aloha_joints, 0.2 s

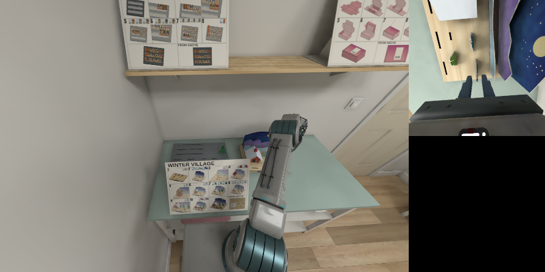R joints 27 66 -25 56 27 63 44, 600 -415 113, 1 1 -100, 100 -8 1, 22. Torso joints 593. Base. Head -3 43. Camera 7 145 810, 73 -4 -68, -5 -100 0
[0.466, 1.152, -0.441, 0.979, 0.471, 1.095, 0.767, 0.20, 0.593, 0.000, 0.000, 0.000, -0.049, 0.751]

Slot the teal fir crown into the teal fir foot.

[0.431, 1.057, -0.454, 1.046, 0.453, 1.128, 0.778, 0.20, 0.593, 0.000, 0.000, 0.000, -0.048, 0.751]
